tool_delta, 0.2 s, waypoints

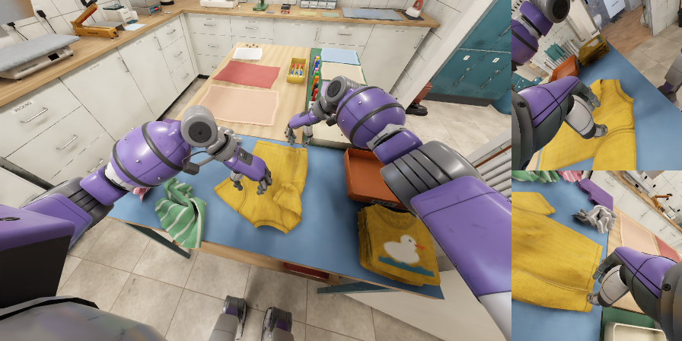R 158 448 463, 12 99 -5, -88 13 45, 30, tips 15 24 125, 21 69 125, 4 69 125, -13 70 122. L -17 419 248, -3 100 1, -99 -3 14, 40, tips 15 -19 124, 21 -74 125, 4 -74 125, -13 -75 122. Base. Camera 502, 0 80 60, 100 0 0

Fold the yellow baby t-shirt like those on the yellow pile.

R499483488491500503501t500500500i500500500m500500500r500500500 L490529498505501499499t500500500i500500500 B500500500
